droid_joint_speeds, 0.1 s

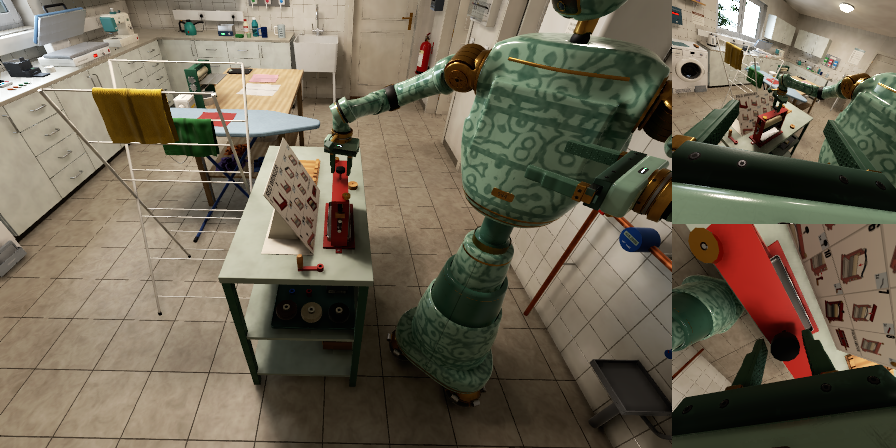R joints -24 57 24 113 102 -121 -158, 271 -502 259, -1 -1 -100, 44 -90 0, 46. L joints 58 40 -38 92 -66 87 -79, 438 102 593, -21 -98 -7, -97 20 9, 110. Torso joints 539. Base. Camera 1022 149 834, -58 -51 -64, -68 74 2

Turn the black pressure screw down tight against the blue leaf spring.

[-0.03, 0.00, 0.03, 0.03, 0.01, -0.01, 0.01, 0.95, -0.01, 0.01, 0.01, 0.01, 0.01, 0.00, 0.00, 0.00, 0.000, 0.000, 0.000, 0.00]
